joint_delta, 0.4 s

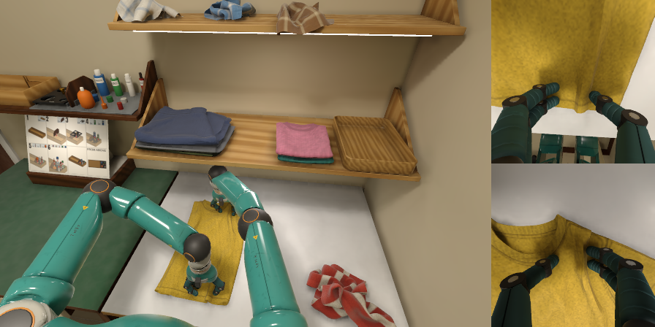R joints 117 15 -91 30 -84 75 -50, 687 -6 799, 16 -5 -99, 0 -100 5, 41, tips 0 -30 145, 12 27 147, -12 29 146. L joints 120 38 -92 121 -92 74 19, 345 -3 798, 1 2 -100, 0 -100 -2, 44, tips 0 33 146, 12 -28 147, -12 -29 147. Torso joints 384. Base. Camera -28 -193 1601, 79 11 -60, 14 -99 -1

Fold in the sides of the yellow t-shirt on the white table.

R501475497464498505489485t500508500i500492500m500492500 L499503495501504505496485t500492500i500508500m500508500 B500500500
